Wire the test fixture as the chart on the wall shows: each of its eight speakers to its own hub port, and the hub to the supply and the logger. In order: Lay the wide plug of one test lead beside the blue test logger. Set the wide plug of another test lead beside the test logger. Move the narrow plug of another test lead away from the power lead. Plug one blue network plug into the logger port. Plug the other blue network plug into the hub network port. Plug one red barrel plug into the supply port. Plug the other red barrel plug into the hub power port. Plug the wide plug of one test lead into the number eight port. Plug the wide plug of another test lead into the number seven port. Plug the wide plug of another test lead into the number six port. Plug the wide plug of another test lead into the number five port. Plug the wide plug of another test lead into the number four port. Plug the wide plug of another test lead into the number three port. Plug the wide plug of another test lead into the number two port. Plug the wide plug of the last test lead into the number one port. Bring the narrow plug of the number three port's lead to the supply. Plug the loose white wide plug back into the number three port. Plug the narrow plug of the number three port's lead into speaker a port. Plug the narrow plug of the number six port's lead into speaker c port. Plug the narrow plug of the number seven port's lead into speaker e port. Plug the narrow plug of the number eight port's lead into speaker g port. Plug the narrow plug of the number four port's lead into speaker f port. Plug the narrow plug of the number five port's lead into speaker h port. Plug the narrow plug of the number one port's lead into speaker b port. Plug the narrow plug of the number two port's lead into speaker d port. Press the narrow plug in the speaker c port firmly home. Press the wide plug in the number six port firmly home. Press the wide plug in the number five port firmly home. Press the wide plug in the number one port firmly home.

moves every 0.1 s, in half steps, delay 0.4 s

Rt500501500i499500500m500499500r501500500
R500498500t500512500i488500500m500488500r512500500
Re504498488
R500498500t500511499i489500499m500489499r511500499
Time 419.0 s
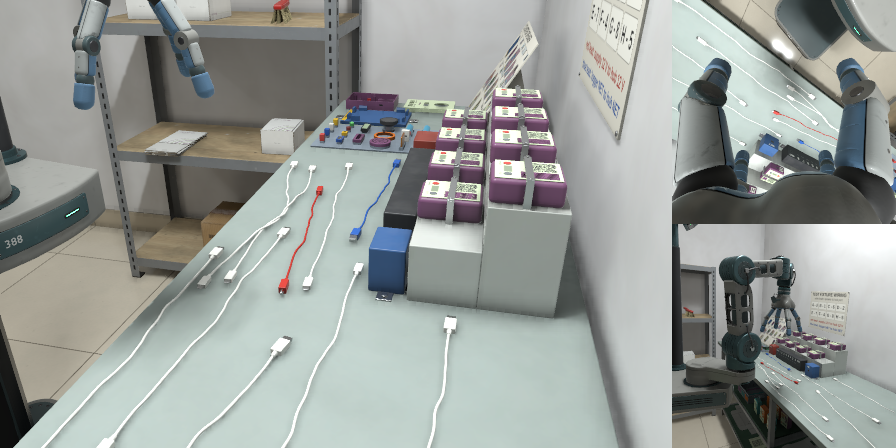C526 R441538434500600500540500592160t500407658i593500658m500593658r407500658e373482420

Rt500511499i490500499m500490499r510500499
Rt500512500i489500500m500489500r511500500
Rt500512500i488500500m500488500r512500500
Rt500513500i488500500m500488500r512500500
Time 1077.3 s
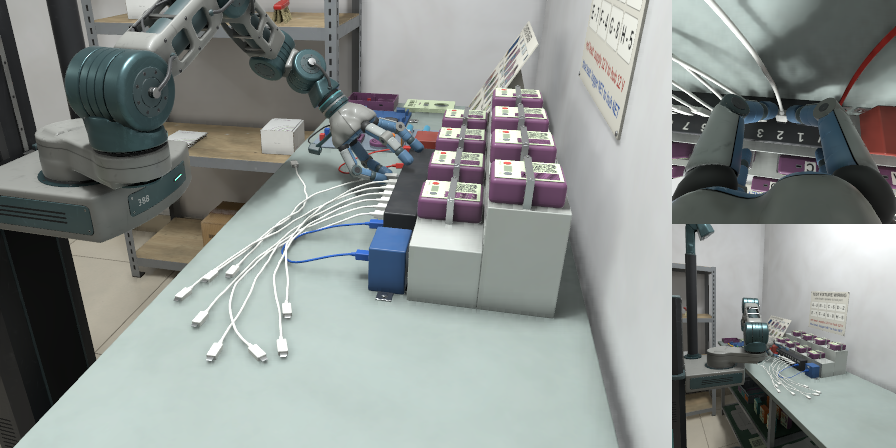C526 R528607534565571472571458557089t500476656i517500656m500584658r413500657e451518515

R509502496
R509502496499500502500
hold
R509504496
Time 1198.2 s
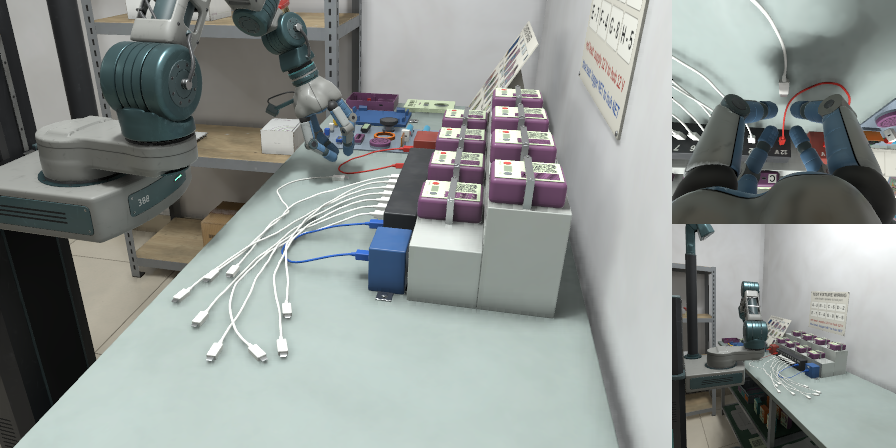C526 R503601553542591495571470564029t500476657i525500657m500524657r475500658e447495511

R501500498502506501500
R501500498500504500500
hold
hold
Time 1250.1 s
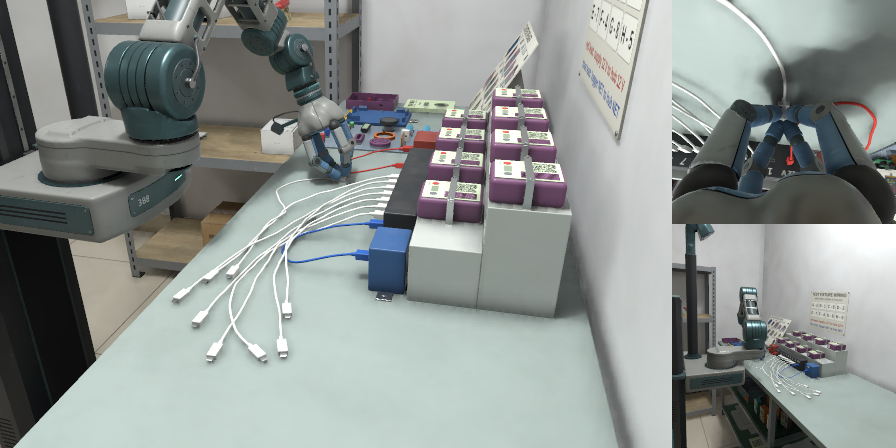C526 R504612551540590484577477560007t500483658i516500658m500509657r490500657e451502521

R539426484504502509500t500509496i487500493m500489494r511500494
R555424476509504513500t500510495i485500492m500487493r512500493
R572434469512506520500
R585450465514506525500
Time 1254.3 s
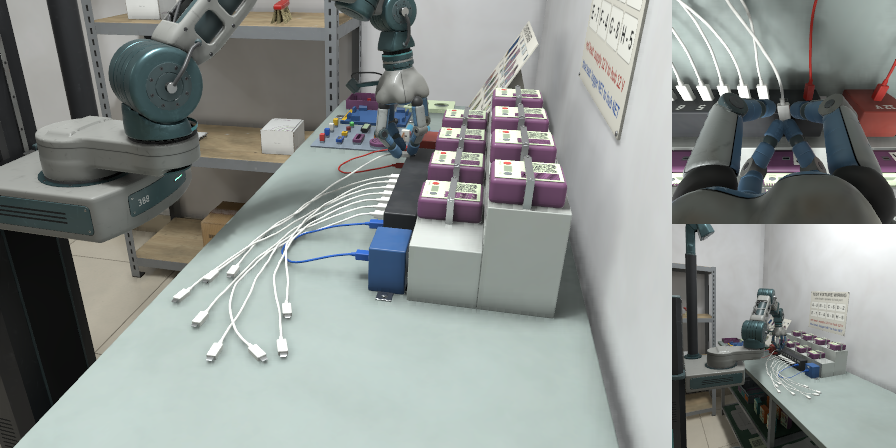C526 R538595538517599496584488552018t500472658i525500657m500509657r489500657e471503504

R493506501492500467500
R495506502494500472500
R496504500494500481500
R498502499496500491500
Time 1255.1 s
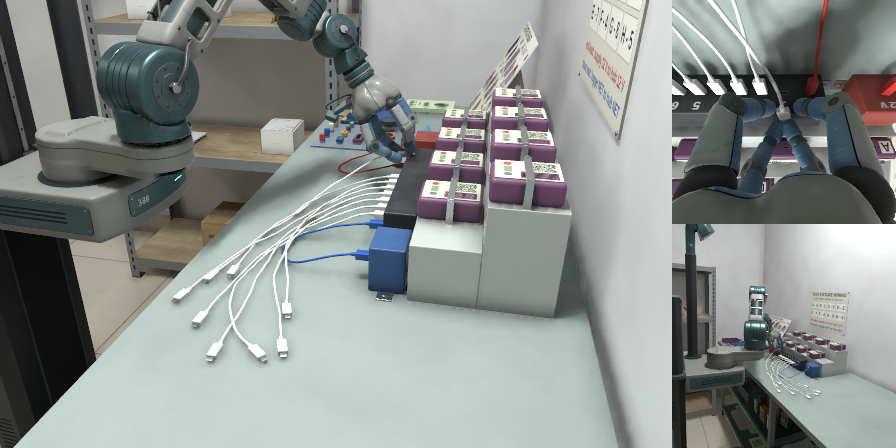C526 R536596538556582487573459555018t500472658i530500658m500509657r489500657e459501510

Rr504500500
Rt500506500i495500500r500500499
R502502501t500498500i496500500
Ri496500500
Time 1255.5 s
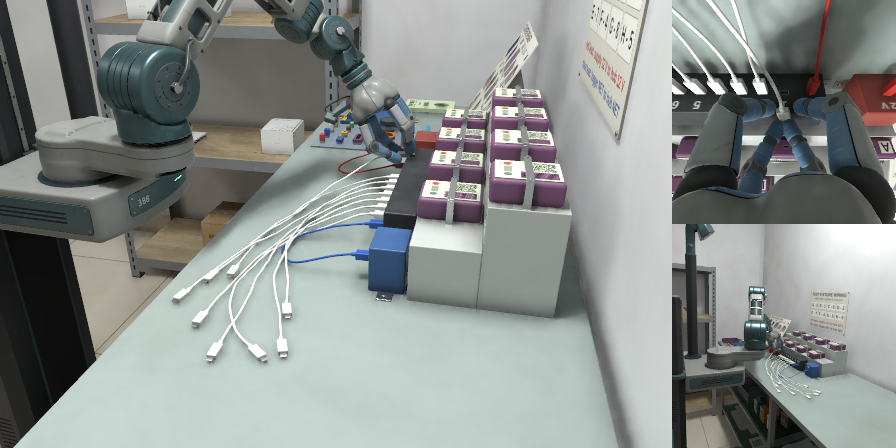C526 R536596538557581486573459555017t500473658i529500658m500509658r489500658e459501510

Ri495500500r502500499
Rt500506498i494500497m500491495r508500496
R500502500t500515494i482500491m500479487r520500488
R496500500t500521490i472500483m500469477r530500479
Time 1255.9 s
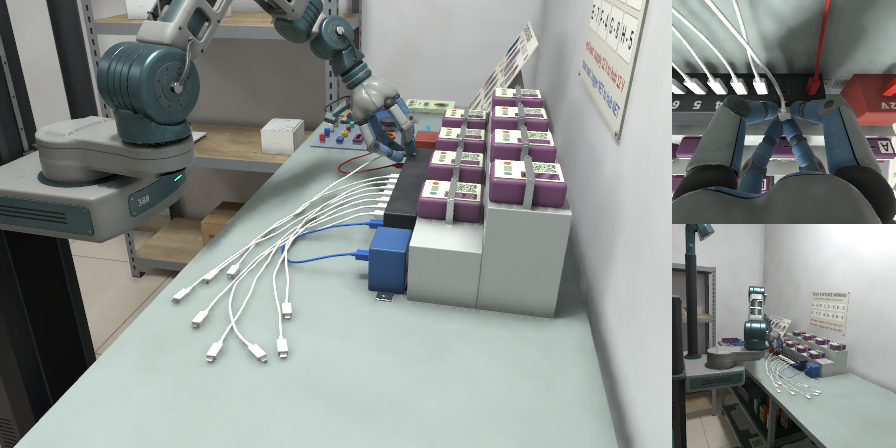C526 R536596538557581486572459555015t500476658i524500657m500509659r487500658e458501510

R490496502t500520489i471500481m500467475r531500477
R485494503t500517491i474500484m500470478r528500481
R481492506t500512494i481500489m500476484r521500486
R479494505i482500490
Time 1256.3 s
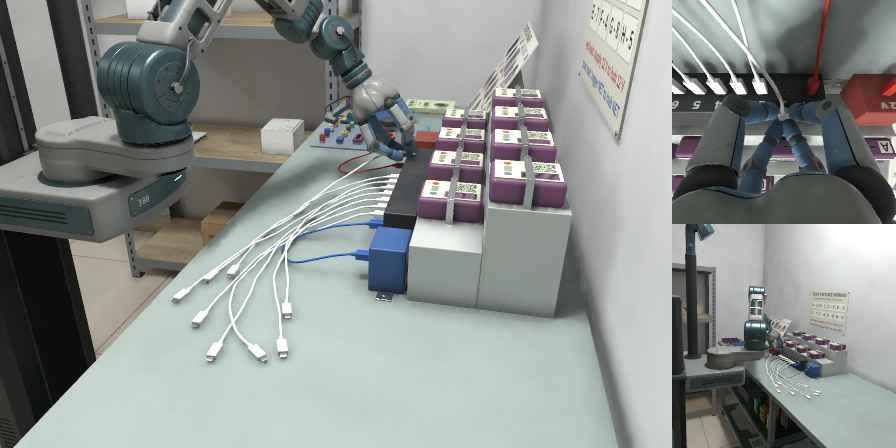C526 R536596538557581486572459555011t500478656i520500656m500508658r489500657e459501510

R481494506
R485496503
R490498502
hold
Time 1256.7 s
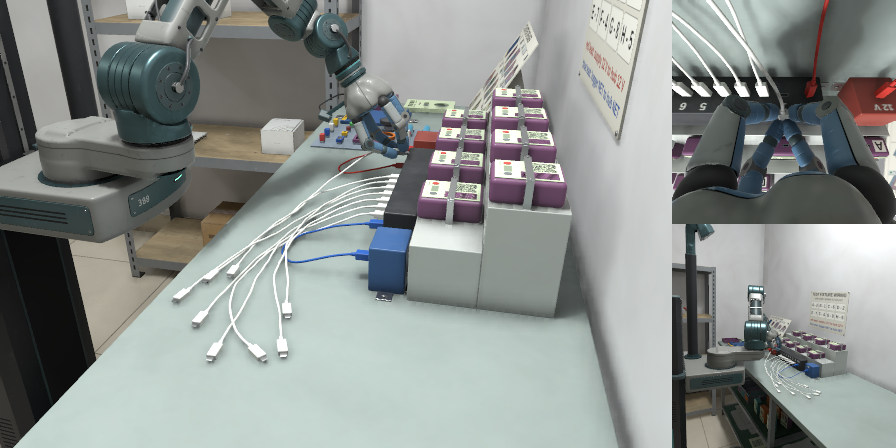C526 R532595539557581486572459555010t500479656i520500656m500508658r490500656e457500510

hold
Rt500512495i481500490m500493495r505500496
Rm500505500r495500500
Rm500505500r495500500
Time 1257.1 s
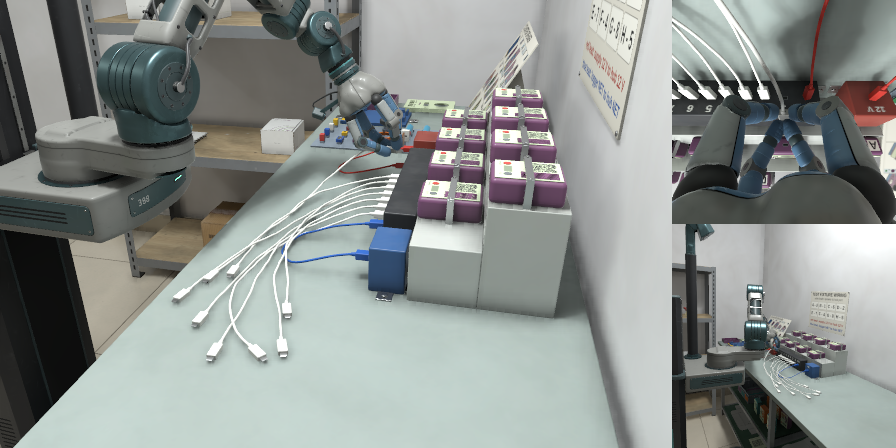C526 R530594540557581486573459555010t500479656i520500656m500508658r490500656e455499510

Rm500513505r487500505
Rm500513505r487500505
Rm500513505r487500504
Rm500514504r487500504
Rm500514503r486500503
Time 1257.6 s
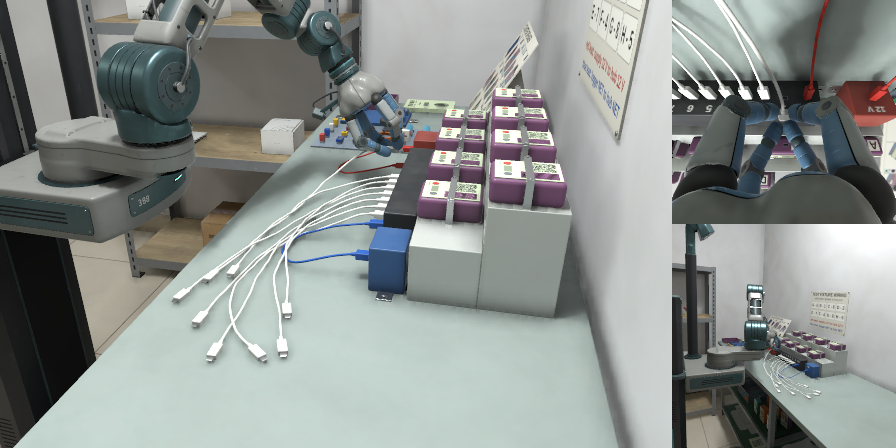C526 R530594540557581486573459555016t500479656i520500656m500514658r483500658e455499510

R500500500m500514503r486500503
Rm500514502r486500502
Rm500514501r486500501
hold
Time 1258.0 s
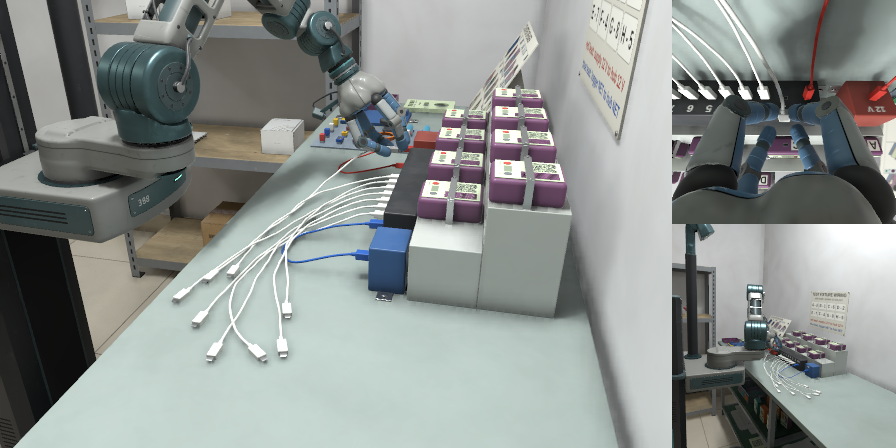C526 R530594540557581486573459555031t500479656i519500656m500529664r468500663e455499510

hold
R490500502
R480504503501502498500
R470512507500502496500
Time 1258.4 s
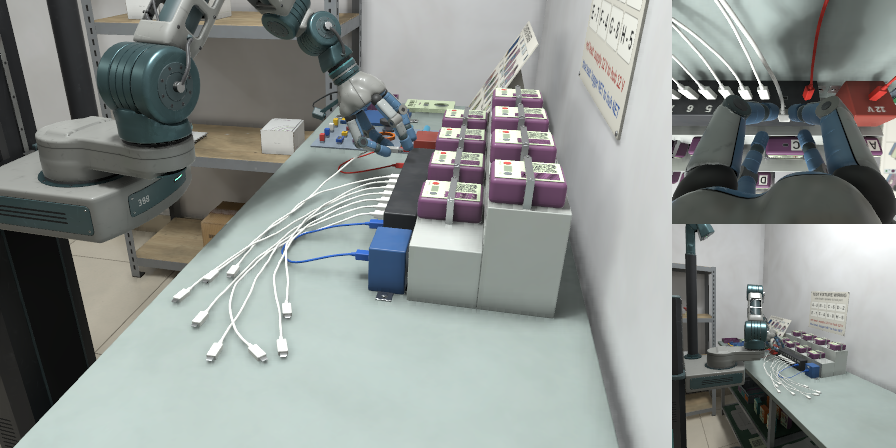C526 R530595540557581486573459555049t500479656i519500656m500547666r450500665e455499510

R463524510499502493500
R465538511497504489500
R471544508496508487500
R480538503496506487500
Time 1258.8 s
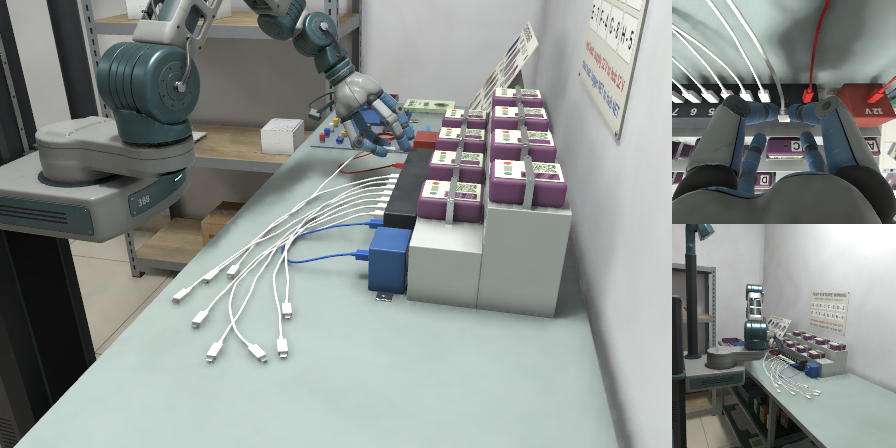C526 R526596541558580485572458555051t500479656i519500656m500549666r448500665e453499511

R488526501497504492500
R495512502
R497504501499500497500
hold
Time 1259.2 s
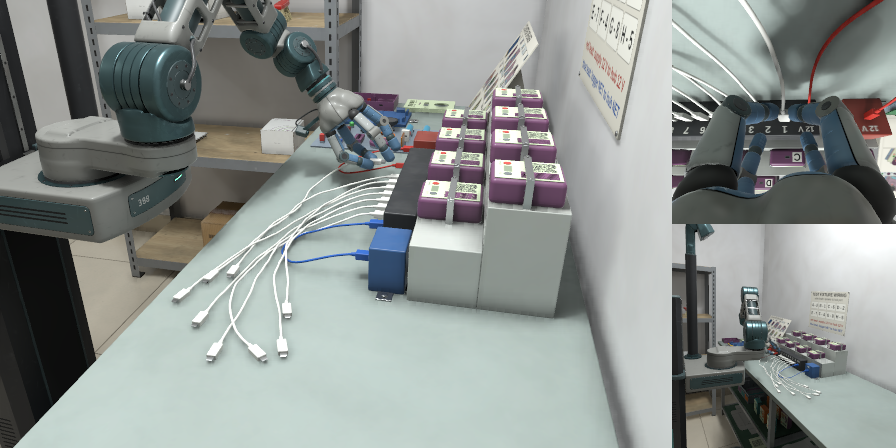C526 R520604542564575481571453553051t500479656i519500656m500549666r448500665e450504520

hold
Rm500505498r495500498
Rr488500499
Rm500505498r487500499
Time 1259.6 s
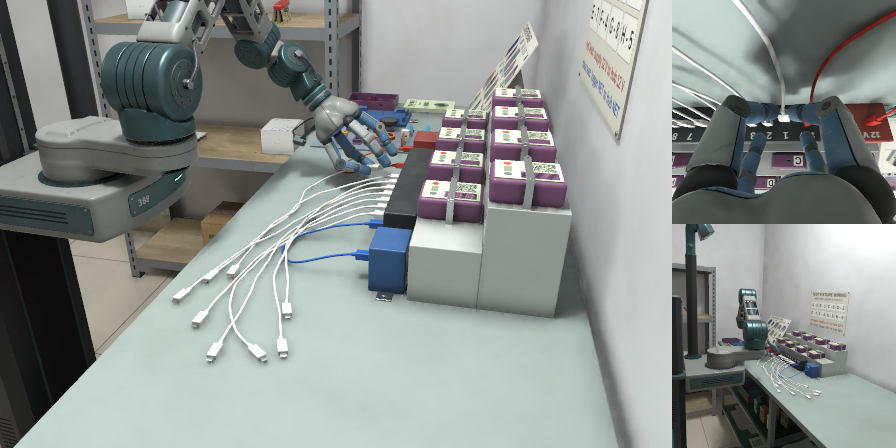C526 R519605542566573480570451553051t500479656i519500656m500549666r448500665e450505522

Rm500507499r486500499
Rm500508499r488500498
Rm500509499r490500498
Rm500508498r490500497
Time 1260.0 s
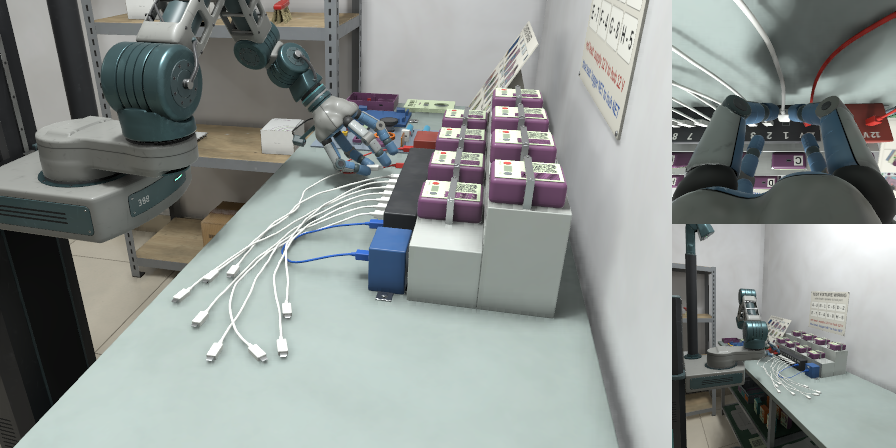C526 R519605542566573480570452553056t500479656i519500656m500553664r439500664e450505522

hold
hold
Rm500510498r490500497
Rm500510498
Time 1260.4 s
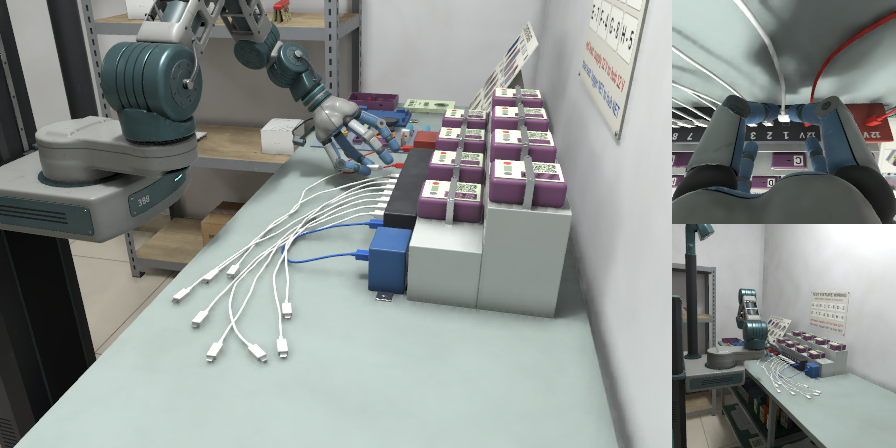C526 R519605542566573480570452553065t500479656i519500656m500563663r425500662e450505522

Rm500510498
Rm500509497
Rm500509497
hold
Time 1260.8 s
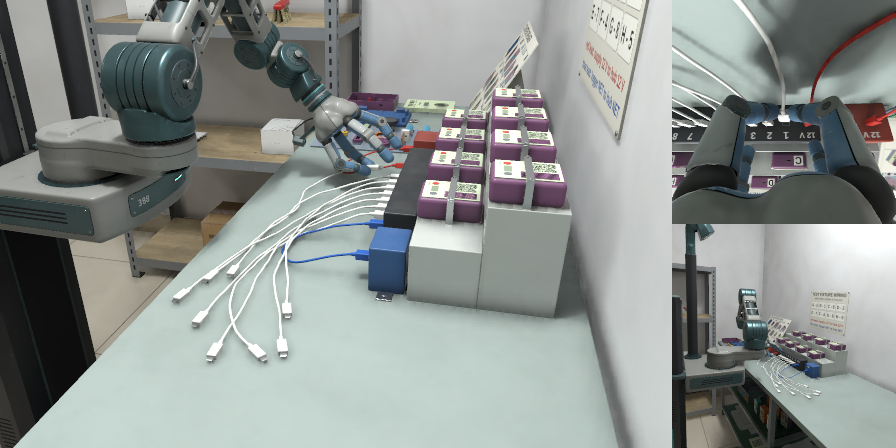C526 R519605542566573480570452553074t500479656i519500656m500572661r416500659e450505522

hold
hold
hold
R507500499500502500500
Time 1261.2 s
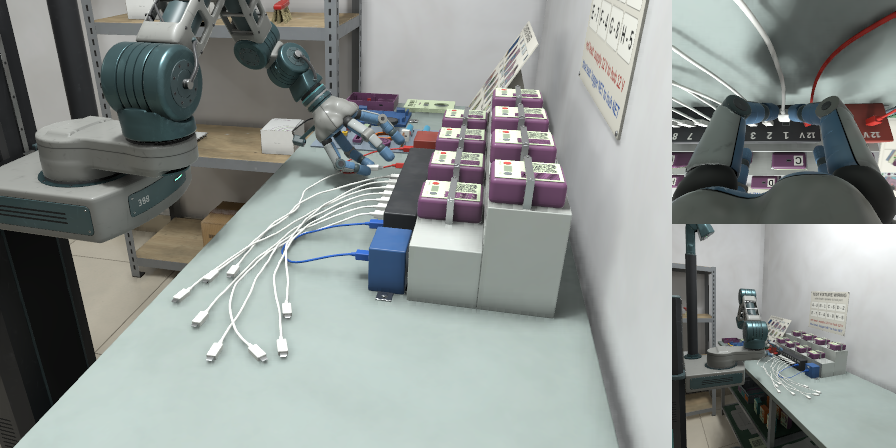C526 R519605542566573480570452553084t500479656i519500656m500582658r413500658e450505522

R516502499499506502500
R527506496497512501500
R536506496496516498500
R536504496496514498500
R531504496498510499500
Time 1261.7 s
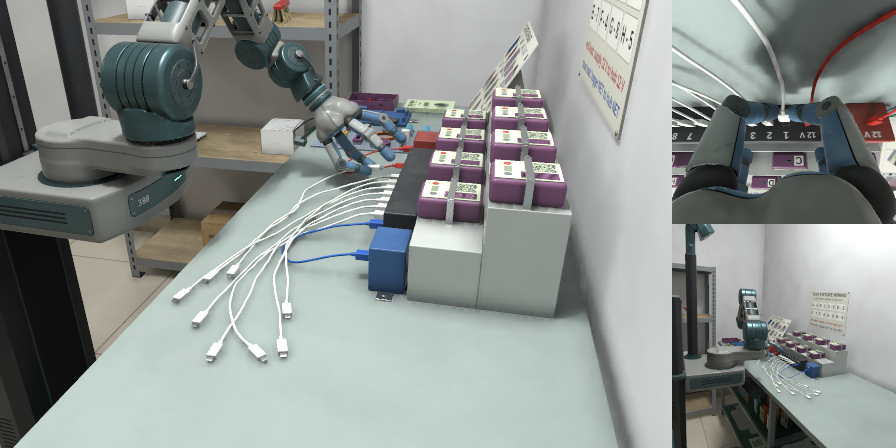C526 R520605542565573479570452552085t500479656i519500656m500583657r413500658e450505522

R521502495
R511500497
R503498499500500500500
hold
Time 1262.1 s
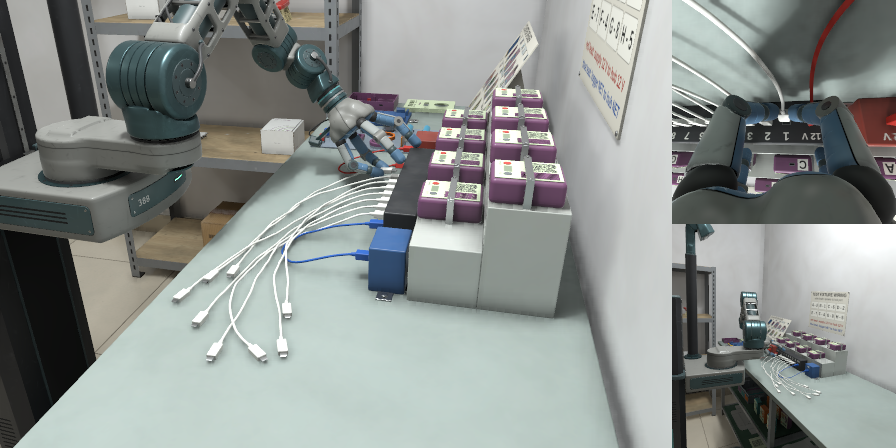C526 R528607541563572471576453545085t500478656i519500656m500583657r413500658e456510527

hold
R503500499
R505500498
R508500497
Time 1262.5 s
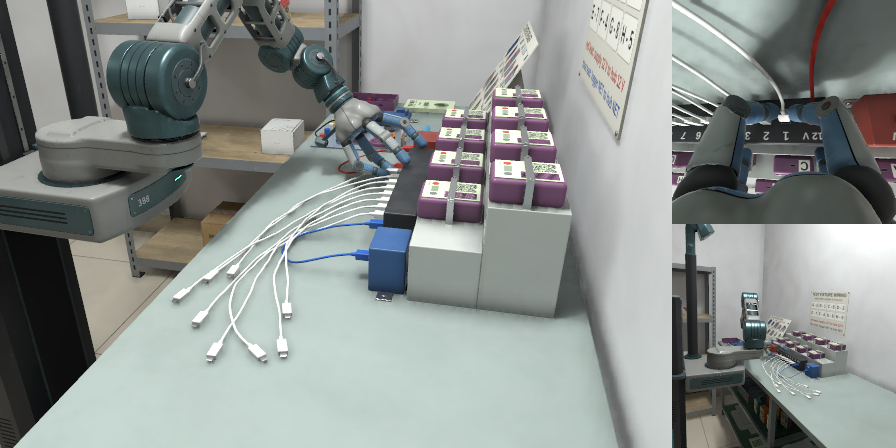C526 R530607540562572470576453545085t500478656i519500656m500583657r413500658e457510527

R510500498
R508500497
R505500498
hold
hold
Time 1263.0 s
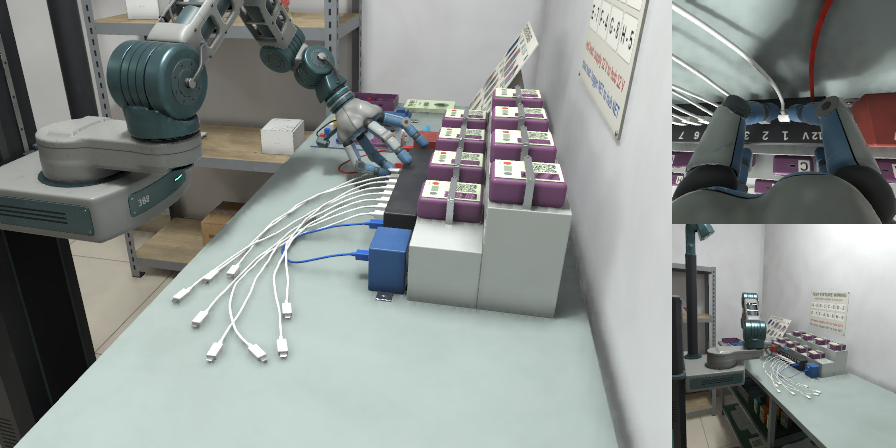C526 R531607540562572470576453545085t500478656i519500656m500583657r413500658e458511526

R503500499
hold
hold
R504498497
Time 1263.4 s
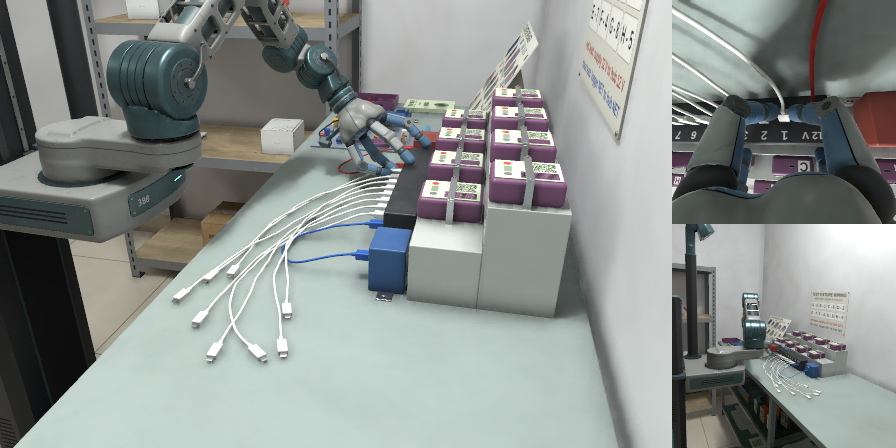C526 R532607540562572470576453545085t500478656i519500656m500583657r413500658e458511526

R505498498
R509498496
R512496495
R513496493
hold
R508500493
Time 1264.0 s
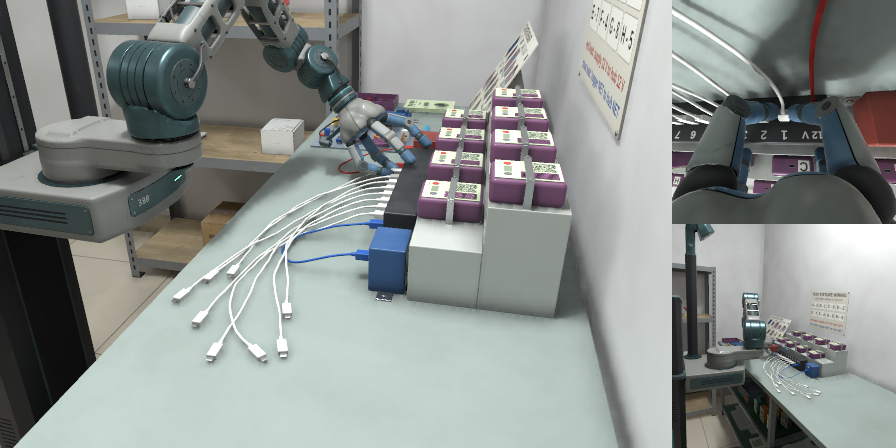C526 R532607540562572470576453545085t500478656i519500656m500583657r413500658e459511526

hold
hold
R505500494t500508497i488500494
hold
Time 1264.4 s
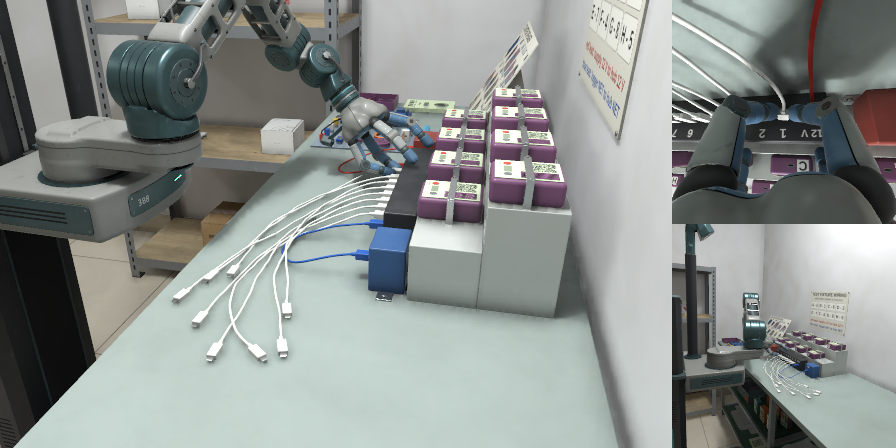C526 R533606540562573471576453545085t500479656i519500656m500583657r413500658e459510526

R505500496
R504500497
R501500498
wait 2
Rt500497501i503500500
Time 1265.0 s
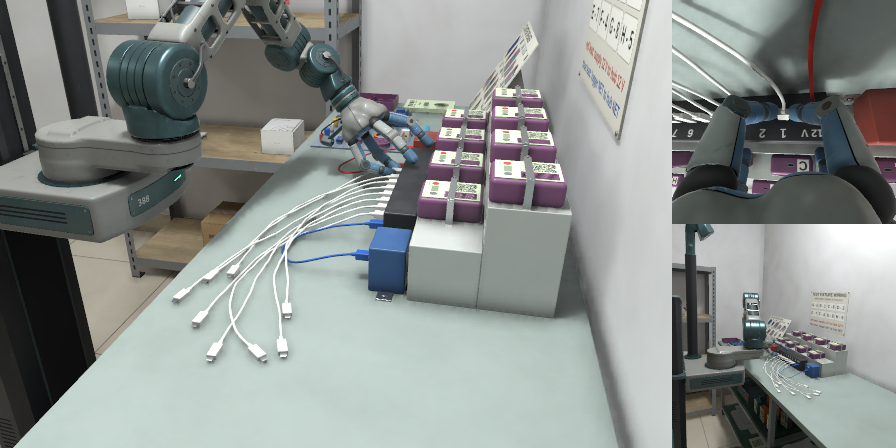C526 R533606540562573470576453545086t500478657i520500656m500583657r413500658e459510526

hold
hold
Ri503500499
Rt500499500
hold
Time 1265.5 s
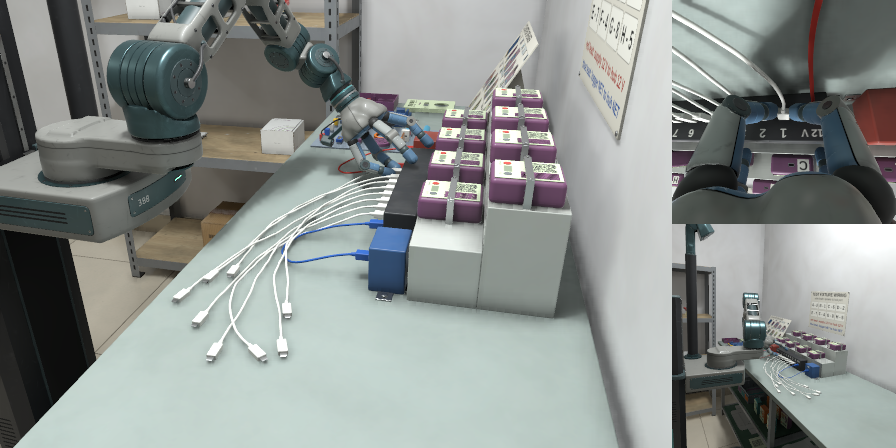C526 R533606540562572470576453545087t500476657i522500656m500583657r413500658e459511526

Rt500499501i503500500
Ri503500500
Ri503500500
Ri504500501
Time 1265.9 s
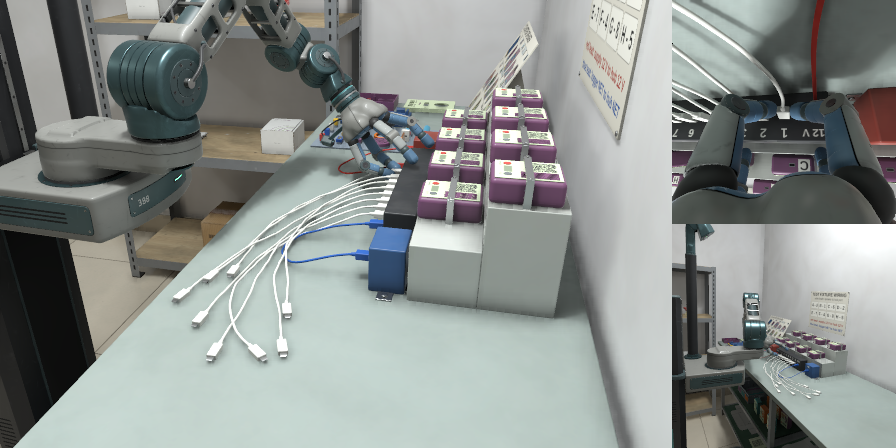C526 R533606539562572470576453545089t500474658i523500655m500583657r413500658e459511526

Ri505500502
Ri506500502
Ri506500502
R499500502i513500503
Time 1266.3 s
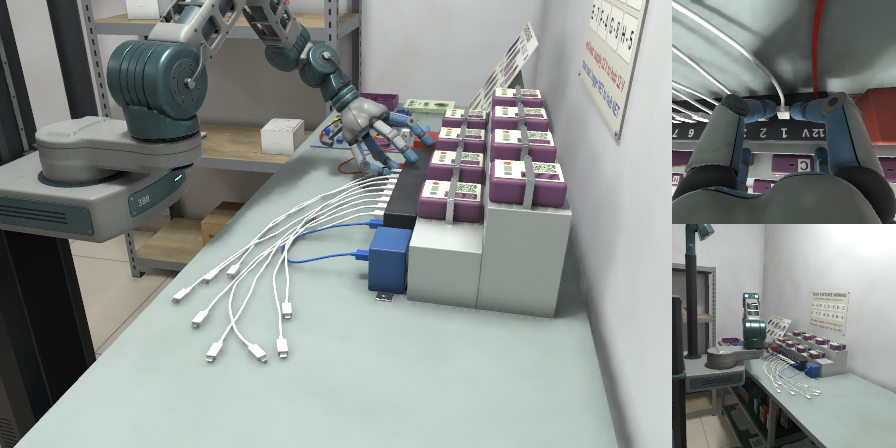C526 R533606540562572470576453545090t500474659i525500654m500583657r413500658e459511526

R497500501i515500503
R492500503500496500500i515500503
R487502504501490498500i513500503
R482502504502484496500i508500502
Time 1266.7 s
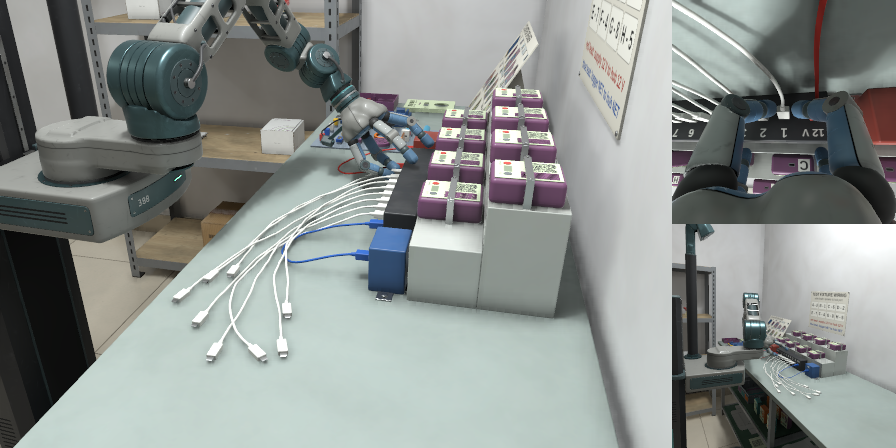C526 R533606540562572470576453545090t500474659i527500655m500583657r413500658e459511526

R479502501502480496500i500500501
R481500502501480498500i494500500
R487500500501486498500i492500499
R494500499500492500500
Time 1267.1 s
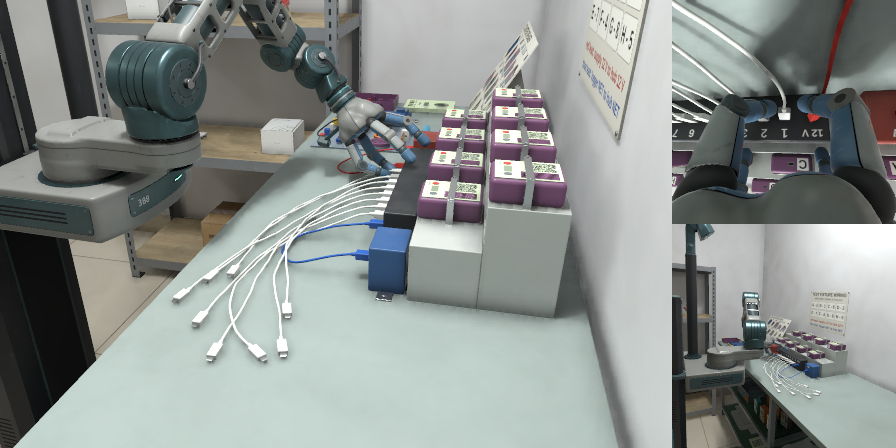C526 R531606540564572474573452548090t500474659i538500658m500583657r413500658e458510525

hold
R500500500
Ri499500500
hold
